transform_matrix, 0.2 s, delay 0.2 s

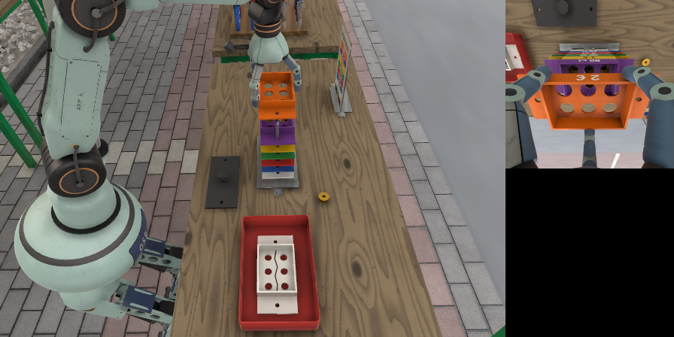R 408 220 273, 0 0 -100, 50 86 0, 112, tips 0 -65 148, 52 26 147, -59 34 146. Base. Camera 405 -568 823, -5 68 -73, 100 1 -5
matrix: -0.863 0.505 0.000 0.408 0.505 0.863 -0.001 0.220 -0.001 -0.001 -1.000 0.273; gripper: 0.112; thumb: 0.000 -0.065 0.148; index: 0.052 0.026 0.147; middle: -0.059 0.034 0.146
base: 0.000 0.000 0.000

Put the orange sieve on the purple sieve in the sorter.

matrix: -0.863 0.505 0.005 0.408 0.505 0.863 -0.004 0.220 -0.006 -0.001 -1.000 0.270; gripper: 0.097; thumb: 0.000 -0.058 0.148; index: 0.038 0.027 0.147; middle: -0.041 0.024 0.147
